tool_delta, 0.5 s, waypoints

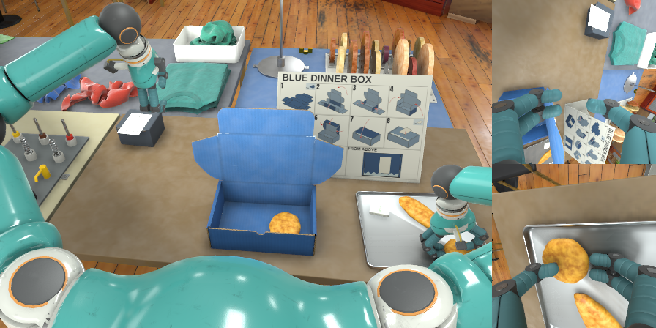R 459 793 573, 30 95 -3, -95 30 8, 40, tips 0 -29 129, 12 28 131, -12 28 131. L -218 466 792, 7 89 44, 11 -45 89, 32, tips 0 25 129, 12 -24 131, -12 -24 130. Base. Camera 805, -3 65 76, 100 5 0

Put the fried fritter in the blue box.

R501468511500500500499t500500500i500499500m500500500 L500500500500500500501t500501501i500500500m500500500 B500500500
